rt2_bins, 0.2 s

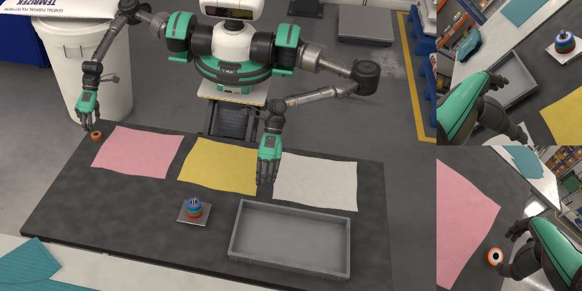R 300 -507 73, 0 0 -100, 100 1 0, 51, tips 15 14 124, 24 80 125, 6 80 125, -10 40 66, -22 39 60. L 460 199 138, 0 0 -100, -100 0 0, 96, tips 15 12 123, 21 -106 124, 4 -106 125, -13 -107 122, -28 -104 102. Base. Camera 1518 296 1193, -72 -17 -67, -24 97 1

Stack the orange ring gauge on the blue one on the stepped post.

0 128 128 126 128 128 128 119 128 128 128 128 128 128 128 128 128 128 128 128 128 128 128 128 128 128 128 128 128 0 128 128 128 128 128 128 128 128 128 128 128 128 128 128 128 128 128 128
